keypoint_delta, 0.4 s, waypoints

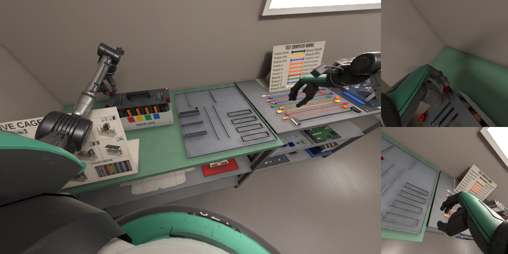R 433 335 418, 1 100 -1, 2 1 100, 28, tips 15 25 124, 24 68 125, 7 68 125, -10 40 66, -21 39 60. L -416 388 562, 0 100 1, 99 0 -12, 14, tips 15 -31 124, 24 -60 125, 7 -60 126, -10 -40 66, -21 -39 60. Base. Head 17 49. Camera 571, -1 77 64, 100 1 0

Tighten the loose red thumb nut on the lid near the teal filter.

R500500500500500500500500500t500500500i500499500m500500500r500500500l500500500 L503500502493500491504500501t500501500i500508500m500500499r500501500l501500499 B500500500 E500499
